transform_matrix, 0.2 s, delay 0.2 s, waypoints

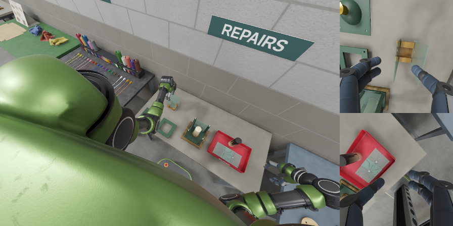R 407 -441 285, 0 0 -100, -67 -74 0, 46, tips 0 -32 146, 12 31 146, -12 31 147. L 617 369 191, -9 0 -100, 100 0 -9, 59, tips 0 39 146, 12 -37 147, -12 -38 147. Base. Camera 89 35 1018, 40 26 -88, 54 -84 0
right matrix: 0.745 -0.667 0.001 0.407 -0.667 -0.745 0.002 -0.441 0.000 -0.002 -1.000 0.285; gripper: 0.046; thumb: 0.000 -0.032 0.146; index: 0.012 0.031 0.146; middle: -0.012 0.031 0.147
left matrix: -0.002 0.996 -0.094 0.617 1.000 0.002 -0.001 0.369 -0.001 -0.094 -0.996 0.191; gripper: 0.059; thumb: 0.000 0.039 0.146; index: 0.012 -0.037 0.147; middle: -0.012 -0.038 0.147
base: 0.000 0.000 0.000

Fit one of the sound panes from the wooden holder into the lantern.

right matrix: 0.748 -0.664 0.000 0.407 -0.664 -0.748 0.002 -0.441 -0.001 -0.001 -1.000 0.285; gripper: 0.047; thumb: 0.000 -0.032 0.145
left matrix: 0.008 0.995 -0.100 0.610 1.000 -0.008 0.001 0.371 0.000 -0.100 -0.995 0.161; gripper: 0.050; thumb: 0.000 0.034 0.146; index: 0.012 -0.033 0.147; middle: -0.012 -0.033 0.147
base: 0.000 0.001 0.000
